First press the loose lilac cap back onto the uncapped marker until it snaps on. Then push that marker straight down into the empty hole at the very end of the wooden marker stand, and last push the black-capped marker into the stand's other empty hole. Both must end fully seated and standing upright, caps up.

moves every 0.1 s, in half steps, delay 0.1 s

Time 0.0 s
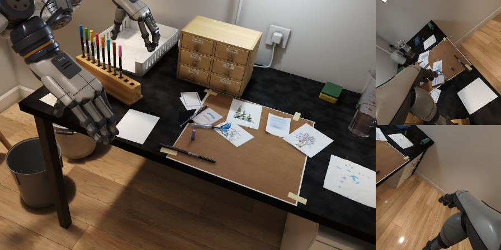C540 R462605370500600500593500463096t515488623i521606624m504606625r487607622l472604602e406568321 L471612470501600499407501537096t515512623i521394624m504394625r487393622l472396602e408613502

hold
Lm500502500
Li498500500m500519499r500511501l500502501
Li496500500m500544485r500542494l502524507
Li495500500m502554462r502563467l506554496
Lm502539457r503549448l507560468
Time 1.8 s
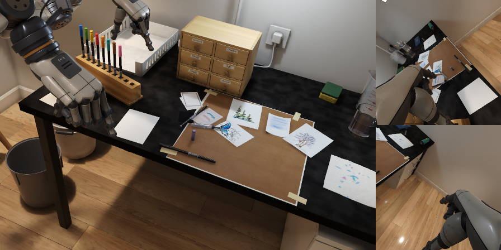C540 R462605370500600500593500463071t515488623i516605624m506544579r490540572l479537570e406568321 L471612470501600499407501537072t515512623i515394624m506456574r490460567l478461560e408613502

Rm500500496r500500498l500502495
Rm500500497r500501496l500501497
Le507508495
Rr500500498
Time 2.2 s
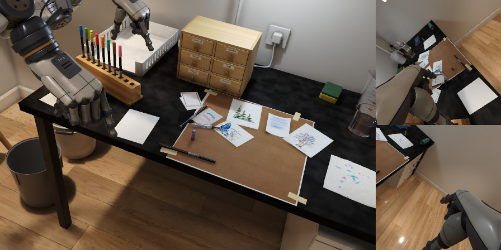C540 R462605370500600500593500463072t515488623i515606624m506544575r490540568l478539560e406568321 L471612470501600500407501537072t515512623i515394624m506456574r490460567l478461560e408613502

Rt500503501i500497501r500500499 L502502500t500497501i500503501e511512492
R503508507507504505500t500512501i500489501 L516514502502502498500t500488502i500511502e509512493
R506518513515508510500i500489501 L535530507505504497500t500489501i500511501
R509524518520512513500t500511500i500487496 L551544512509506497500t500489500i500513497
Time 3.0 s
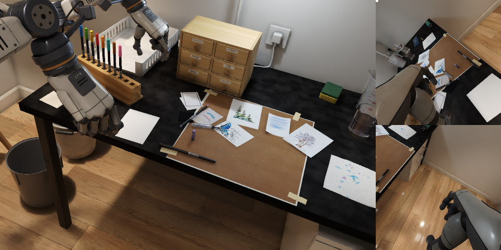C540 R465613376486597522586522454036t516510617i516578610m506544575r490540566l478539560e410573323 L487626474505600507410501543037t516491618i516421612m506456574r490460567l478461560e411615500

R511530524528516516500t501512493i501490499 L563554514509508493500t501489491i501509498
R511532522526514518500t501510498i501495500 L561554511509508493500t500490497i500505500
R511532520524514518500t500504499i500496500 L561552511509508493500t501489499i501505500
R509528520524514516500i500498500 L559550513509508493500t500496500i500501499e527474494
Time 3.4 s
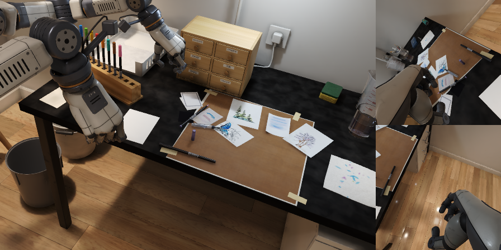C540 R467619382478588542576543451017t517524607i517569608m506544574r490540566l478539560e412580324 L501638477509599514412501548019t517477606i517430608m506456574r490460567l478461560e414611500

R509526520522512513500t500499500 L554546514507506493500t500497498i501509496m500500498r500500498l501500498e535508481
R509526518522512513500t500503500 L555544512507506493500t500501500i500503500m500501500r500500499l501500500e539540468
R509530520524514516500 L559548511509508493500t500499500m500500501e545544458
R509532522524514516500t500505498i501494498m500500499r500500499l501500499 L563552512509508493500t500498500i500502501m500500501
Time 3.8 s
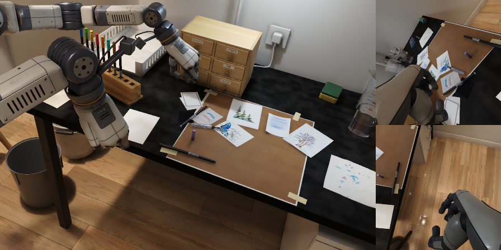C540 R468625387474576559565559453015t517525607i517567608m506544574r490540566l478539560e414586326 L513648480513597520415501553012t517473606i518436607m506457574r490460566l479461559e421612496

R509534524526514516500t500500499i500499500m501500500 L565554514509508493500t501487496i502512495m500500498r500500498l500500498
R509534524526516518500t500500501m500500501r499500500 L563556514509508493500t501499500i500499500m500499500r500500501l500500499
R509534522526516518500t500500501m500500501r500500501 L559558513509506493500m500500501r500500501l500500501
R509534524526516516500i500501500 L549562511509506495500l500500501
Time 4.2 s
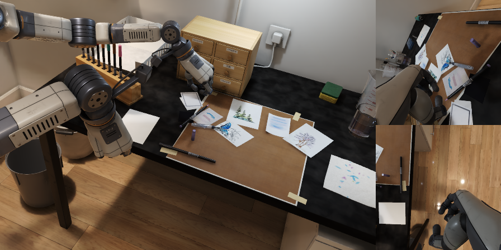C540 R470632393472559576551576459013t517527606i517566608m506543575r490540566l479539559e415594327 L527660483518595525418501558005t518467605i518439606m506456573r490460565l479461559e432618484

R509534524526516516500 L527564506
R509532524526514518500 L508554501
R509534524526514518500 L502530500
R509534524526514518500 L502510500
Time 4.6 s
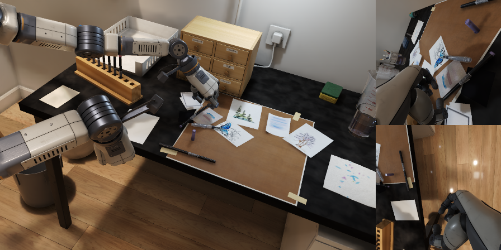C540 R472638399475539589536589471012t517527606i517566607m506543575r490540566l479539559e416603329 L532673484520594527420500560010t518471606i518435607m506457575r490460566l479461560e440620474

R507534523526516516500
R507534523524516516500
R507530521522514515500
R506522517519510511500
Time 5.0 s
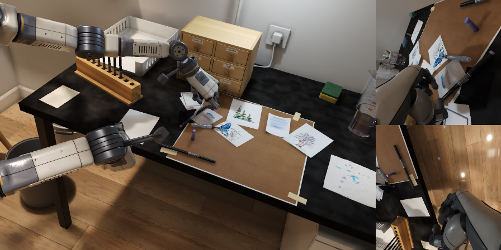C540 R474645404482519597521597485012t517527606i517566607m506543575r490540566l479539559e415612333 L532673484520594527420500559010t518471606i518435607m506457575r490460566l479461560e440620473

R503512509509506505500
hold
hold
L498506502
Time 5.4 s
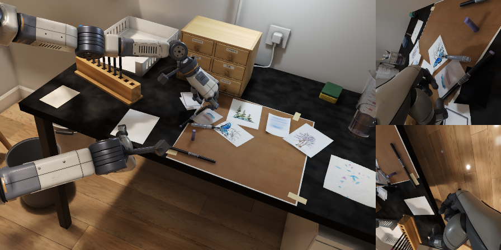C540 R475647406485512598517598491012t517527606i517566607m506543575r490540566l479539559e414616335 L532673484520594527420500559010t518471606i518435607m506457575r490460566l479461560e440620473

L495512503500498500500
L496516501
L498516500
L500518500
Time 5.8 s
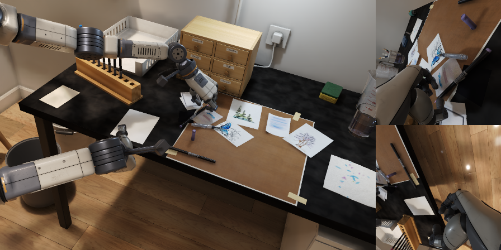C540 R475647406485512598517598490012t517527606i517566607m506543575r490540566l479539559e414615335 L531676485520594528419500559010t518471606i518435607m506457575r490460566l479461560e440621473

L500516500
hold
hold
hold
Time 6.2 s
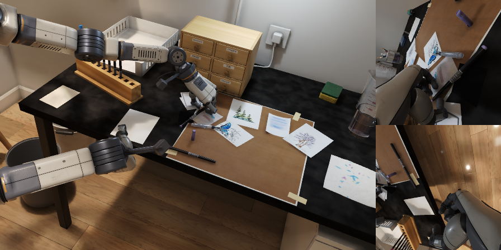C540 R475647406485512598517598490012t517527606i517566607m506543575r490540566l479539559e414615334 L531678485520594527419500559010t518471606i518435607m506457575r490460566l479461560e440621472

hold
L500502500
L500504500
Lt499500501
Li500500501
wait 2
Lt500495500i500504501
hold
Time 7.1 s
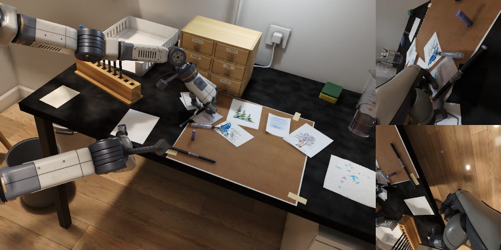C540 R475647406485512598517598490012t517527606i517566607m506543575r490540566l479539559e414615334 L531678485520594527419500559010t517471607i518435607m506457574r490460566l479461560e441621472

Li500505500
Lt500498500i500505500
Li500505500
Lt500498499i500505500
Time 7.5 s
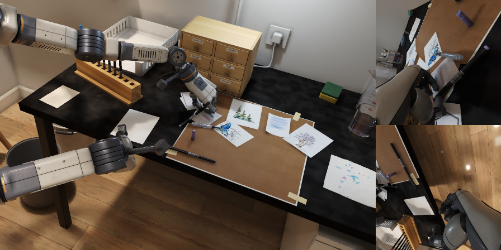C540 R475647406485512598517598490012t517527606i517566607m506543575r490540566l479539559e414615335 L531678485520594527419500559002t517466607i518440608m506457574r490460566l479461560e441621472

Lt500498499i500505500
Lt500497500i500505500
Lt500501500i500501500
Lt501497498i501503498m500500499r500500499l500500499
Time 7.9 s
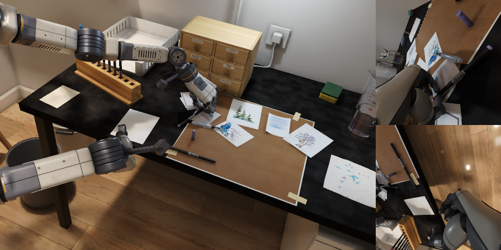C540 R475647406485512598517598490012t517527606i517566607m506543575r490540566l479539559e414615335 L532678485520594527419500559000t517465607i519445608m506457574r490460566l479461560e441621472

Lt501494497i501506497m500500497r500500497l500500497
Li501506497l501500497
Lt501494497m500500497r500500497
Lm500500497r500500497l501499498
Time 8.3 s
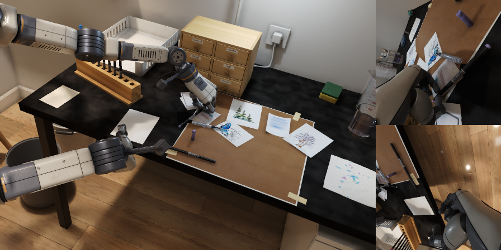C540 R475647406485512598517598490012t517527606i517566607m506543575r490540566l479539559e414615335 L531678485520594527419500559000t517465606i519445608m506457572r490460564l479461557e441621472

Lm500500497r500500497l501500498
Lm500500497r500500497l500500498
Lm500500497r500500497l500500498
hold
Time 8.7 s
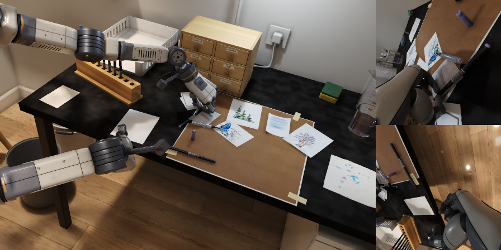C540 R475647406485512598517598490012t517527606i517566607m506543575r490540566l479539559e414615335 L531678485520594527419500559000t518465606i519445608m506457568r491460560l479461555e441621472

Lm500500497r500499498l500499498
Le499492510
hold
R500500500 Lm500499498r499499499l500499499e500488512
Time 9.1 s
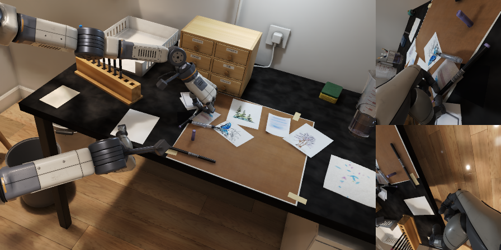C540 R475647406485512598517598490012t517527606i517566607m506543575r490540566l479539559e414616335 L531678485520594528419500559000t518465606i519446608m506457565r491459558l479460552e441620473

L500504500
Le499486506
L498506500m500499500r500499499e501484508
Le501484506
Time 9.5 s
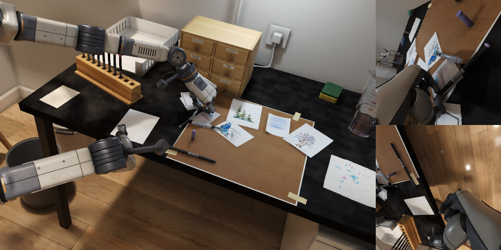C540 R475647406485512598517598490012t517527606i517566607m506543575r490540566l479539559e414616334 L532678485520594528419500558000t518465606i519446607m506456563r490459557l478459551e441618474

hold
Le504488503
hold
Le504488503
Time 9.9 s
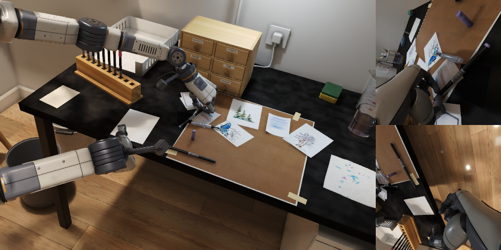C540 R475647406485512598517598490012t517527606i517566607m506543575r490540566l479539559e414616334 L532678485520594528419500558000t518465606i519446607m506455563r490458556l478459551e441615476

hold
L498506500e504488501
Le506486499
hold
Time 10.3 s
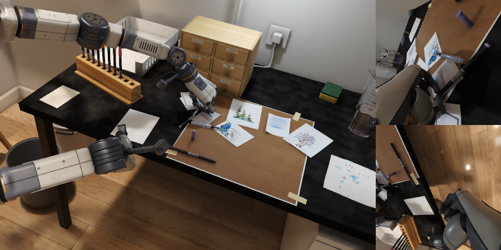C540 R475647406485512598517598490012t517527606i517566607m506543575r490540566l479539559e414616334 L532678485521594528419501558000t518465606i519446607m506455563r490458556l478459551e442612476

Le504490499
hold
Le507492497
hold
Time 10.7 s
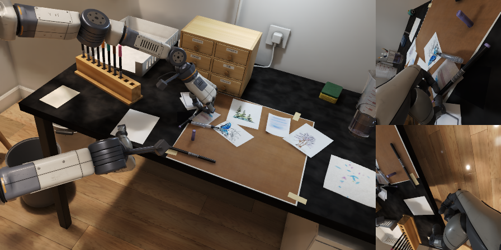C540 R475647406485512598517598490012t517527606i517566607m506543575r490540566l479539559e414616334 L532678485521594528419501558000t518465606i519446607m506455563r490458556l478459551e443610476

L498508500e507490493
Le507490493
hold
hold
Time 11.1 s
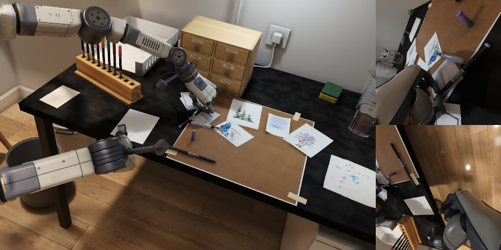C540 R475647406485512598517598490012t517527606i517566607m506543575r490540566l479539559e414616334 L532678485521594528419501558000t518465606i519446607m506455563r490458556l478459551e444607475

hold
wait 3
Le495510503
hold
Le495514503
